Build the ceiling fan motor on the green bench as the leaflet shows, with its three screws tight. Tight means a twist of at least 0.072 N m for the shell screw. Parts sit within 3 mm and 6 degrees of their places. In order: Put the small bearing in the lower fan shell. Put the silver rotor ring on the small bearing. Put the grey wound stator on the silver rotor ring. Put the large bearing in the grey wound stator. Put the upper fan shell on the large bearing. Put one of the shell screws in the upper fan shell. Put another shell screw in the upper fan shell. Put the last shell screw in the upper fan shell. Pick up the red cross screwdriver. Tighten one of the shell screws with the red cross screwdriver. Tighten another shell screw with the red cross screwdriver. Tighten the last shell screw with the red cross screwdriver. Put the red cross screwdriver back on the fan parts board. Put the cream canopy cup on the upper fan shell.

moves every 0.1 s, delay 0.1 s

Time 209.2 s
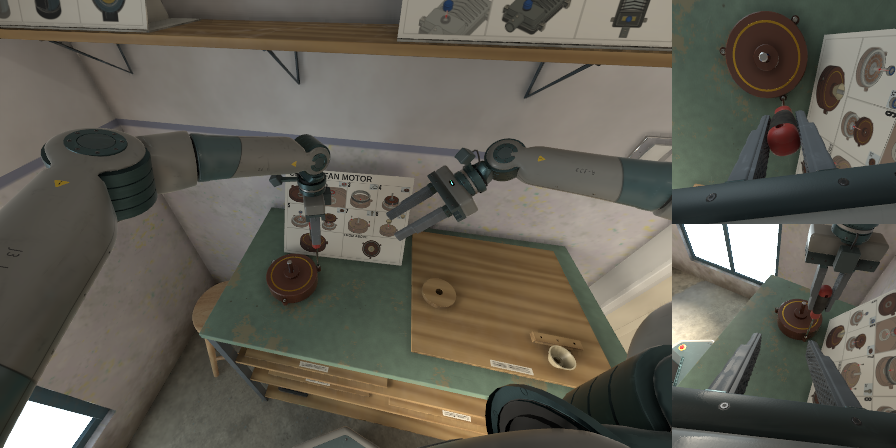C545 R533614359422562491488500599060e644559306 L483641375499600500495500600033e421551321

L501503499500572499500
L501503498500572500500
L501503498500573499500
L501503498500573499500
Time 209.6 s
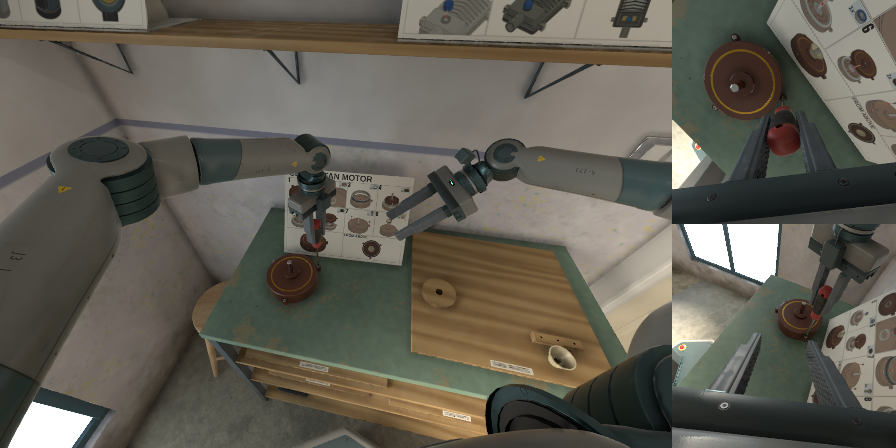C545 R533614359422562491488500599060e644559306 L484641375500600500569500572033e420554321

L501503498500572499500
L501503498500572500500
L501503498500568500500
L501499498500550500500
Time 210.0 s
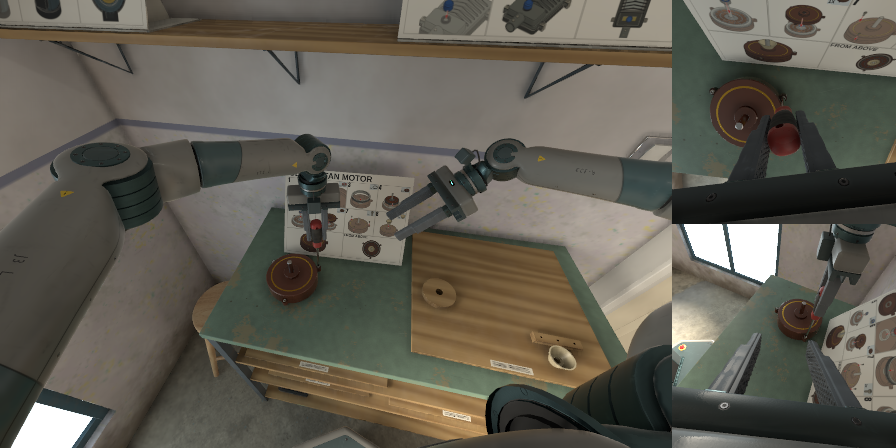C545 R533614359422562491488500599060e644559306 L484641375500600500600500500033e420556321

L500496498500524499500
Re499500502 L499495499500489499500e502496500
L499495499500459499500
L499496499500440500500
